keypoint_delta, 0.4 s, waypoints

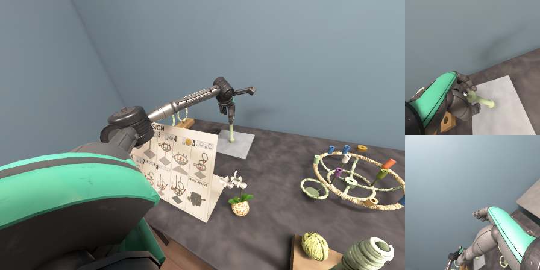R 432 -13 0, -58 -4 81, 81 5 58, 96, tips 15 -12 123, 21 106 124, 4 106 125, -13 107 122, -28 104 102. L 86 369 622, 1 100 -1, -20 -1 -98, 30, tips 15 -24 124, 23 -69 125, 6 -69 125, -10 -40 62, -22 -39 57. Base. Head 48 28. Camera 522, -9 57 81, 99 15 0

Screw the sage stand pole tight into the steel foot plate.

R500500500 L500500500530499510470499493t500500500i500500500m500500500r500500503l500500502 B500500500 E500500
